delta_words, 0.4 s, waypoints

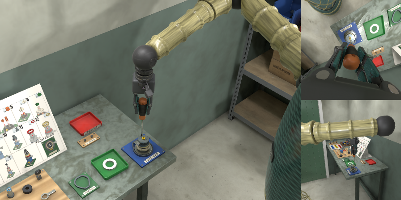R 9 959 1097, -1 100 3, -100 -1 2, 30. Camera 1201, 3 64 76, 100 -4 0

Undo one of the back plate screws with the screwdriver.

R left 1 down 2 ccw 47 tipright 1 close 9
